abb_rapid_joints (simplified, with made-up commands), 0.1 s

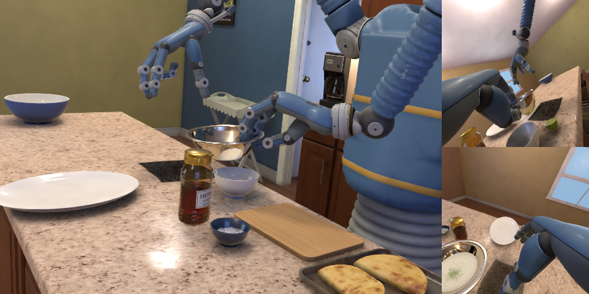R joints 150 25 3 108 -8 -5 -2, 723 -316 1163, 2 29 -96, 100 -3 1, 148, tips 26 -12 198, 42 162 200, 11 162 200, -19 65 107. L joints 119 13 23 122 -48 62 -18, 619 -56 1069, 43 -57 -70, -42 56 -71, 0, tips 27 -61 197, 37 -85 200, 7 -85 199, -22 -97 193. Torso joints 359. Camera 1380 940 1352, -53 -81 -24, -84 53 7
T_ROB_R: MoveAbsJ [150.5,25.0,3.5,108.2,-8.1,-5.5,-2.1], v10, fine, tool0;
T_ROB_R: g_MoveTo 148.1;
T_ROB_R: Set_thumb [26.1,-12.3,197.8];
T_ROB_R: Set_index [41.7,161.6,199.8];
T_ROB_R: Set_middle [10.8,161.7,199.8];
T_ROB_R: Set_ring [-18.6,64.9,106.7];
T_ROB_L: MoveAbsJ [119.1,13.5,22.6,121.8,-47.7,62.3,-18.0], v10, fine, tool0;
T_ROB_L: g_MoveTo 0.0;
T_ROB_L: Set_thumb [27.4,-60.5,196.9];
T_ROB_L: Set_index [37.3,-85.1,200.2];
T_ROB_L: Set_middle [7.3,-84.8,199.2];
T_ROB_L: Set_ring [-22.0,-97.2,193.0];
Set_torso [359.5];

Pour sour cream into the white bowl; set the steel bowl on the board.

T_ROB_R: MoveAbsJ [145.1,36.5,10.3,113.4,-7.9,2.2,-2.8], v500, fine, tool0;
T_ROB_R: g_MoveTo 147.7;
T_ROB_R: Set_thumb [26.3,-11.8,198.3];
T_ROB_R: Set_index [41.5,162.2,200.1];
T_ROB_R: Set_middle [10.7,161.9,199.8];
T_ROB_R: Set_ring [-18.6,64.9,107.1];
T_ROB_L: MoveAbsJ [120.7,19.4,17.6,121.3,-58.2,60.4,-12.9], v300, fine, tool0;
T_ROB_L: Set_thumb [29.1,-87.5,186.9];
T_ROB_L: Set_index [35.7,-65.1,192.1];
T_ROB_L: Set_middle [7.5,-77.1,195.3];
T_ROB_L: Set_ring [-21.9,-95.6,192.5];
